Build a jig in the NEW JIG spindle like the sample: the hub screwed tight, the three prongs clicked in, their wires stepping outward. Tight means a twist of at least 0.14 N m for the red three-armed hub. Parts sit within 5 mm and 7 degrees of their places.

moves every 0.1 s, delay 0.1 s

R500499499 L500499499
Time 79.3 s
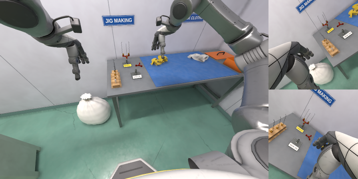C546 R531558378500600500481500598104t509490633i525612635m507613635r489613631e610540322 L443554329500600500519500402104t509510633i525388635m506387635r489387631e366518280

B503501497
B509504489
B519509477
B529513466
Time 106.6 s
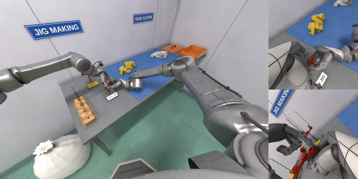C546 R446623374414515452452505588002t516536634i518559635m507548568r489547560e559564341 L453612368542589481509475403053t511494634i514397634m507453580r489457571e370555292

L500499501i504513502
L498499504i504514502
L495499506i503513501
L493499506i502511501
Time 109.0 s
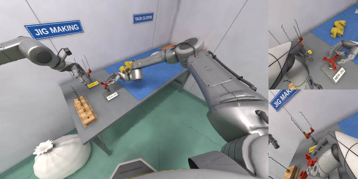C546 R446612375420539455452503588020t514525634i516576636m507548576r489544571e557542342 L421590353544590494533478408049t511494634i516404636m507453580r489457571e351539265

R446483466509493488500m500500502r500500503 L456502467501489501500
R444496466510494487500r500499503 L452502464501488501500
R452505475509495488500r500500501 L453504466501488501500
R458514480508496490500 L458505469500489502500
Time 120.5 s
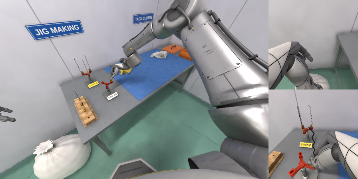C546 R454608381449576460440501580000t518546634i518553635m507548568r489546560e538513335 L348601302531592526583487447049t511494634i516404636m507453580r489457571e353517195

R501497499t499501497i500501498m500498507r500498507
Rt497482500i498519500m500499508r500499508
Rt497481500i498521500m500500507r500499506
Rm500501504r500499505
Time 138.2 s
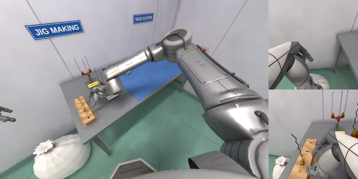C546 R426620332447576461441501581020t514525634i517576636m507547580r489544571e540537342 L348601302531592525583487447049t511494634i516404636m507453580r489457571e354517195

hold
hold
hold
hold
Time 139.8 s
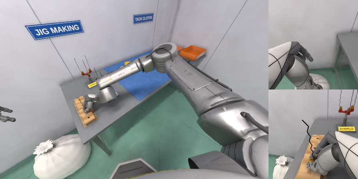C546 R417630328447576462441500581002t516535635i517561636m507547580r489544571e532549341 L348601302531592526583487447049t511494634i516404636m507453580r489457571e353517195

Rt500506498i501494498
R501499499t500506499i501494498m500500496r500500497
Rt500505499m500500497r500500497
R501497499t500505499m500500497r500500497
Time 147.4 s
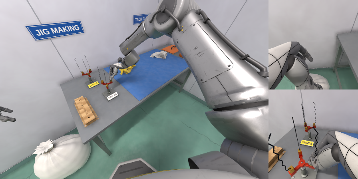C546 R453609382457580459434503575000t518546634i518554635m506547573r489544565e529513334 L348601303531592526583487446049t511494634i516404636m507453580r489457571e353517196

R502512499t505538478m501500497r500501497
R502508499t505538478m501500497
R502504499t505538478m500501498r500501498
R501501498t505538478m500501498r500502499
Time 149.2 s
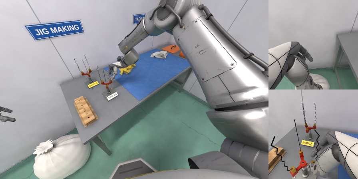C546 R452607381458581459434504575019t515526634i517576636m507547578r489545568e529510331 L348601302531592526583487447049t511494634i516404636m507453580r489457571e353517195

R508499504
R513499509i500500499
R520499515t500501500i500499499
R525499520
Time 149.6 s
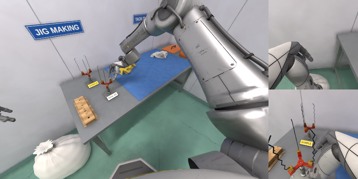C546 R455607383458581459434504575029t513519634i516583636m507547580r489543571e530511332 L348601302531592526583487447049t511494634i516404636m507453580r489457571e354517195

R530499524
R532499525i500499500
R530499523
R525499519
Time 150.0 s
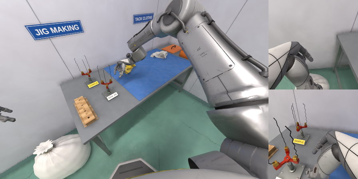C546 R466607393458580459434504575028t514520634i516582635m507547580r489543571e536514335 L348601302531592525583487446049t511494634i516404636m507453580r489457571e353517195

R520499515
R514499510
R507500504
hold
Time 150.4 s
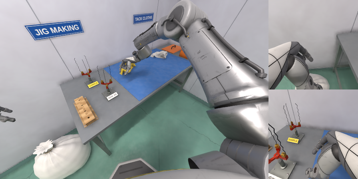C546 R475607400458580459434504575028t514520634i516581635m507547580r489543571e539518337 L348601302531592525583487447049t511494634i516404636m507453580r489457571e353517195

hold
hold
hold
hold
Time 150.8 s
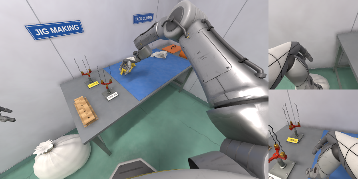C546 R475607400458581459434504575028t514520634i516581635m507547580r489543571e540519337 L348601302531592526583487447049t511494634i516404636m507453580r489457571e353517195

hold
hold
hold
hold
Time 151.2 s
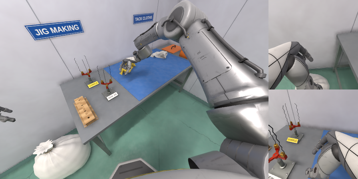C546 R475607400458581459434504575028t514520634i516581635m507547580r489543571e540519337 L348601302531592525583487447049t511494634i516404636m507453580r489457571e353517195

hold
hold
hold
hold
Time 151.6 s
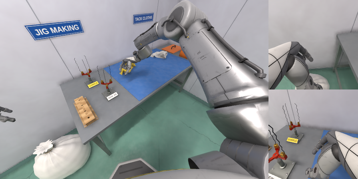C546 R475607400458581459434504575028t514520634i516581635m507547580r489543571e540519337 L348601302531592525583487447049t511494634i516404636m507453580r489457571e353517195

done
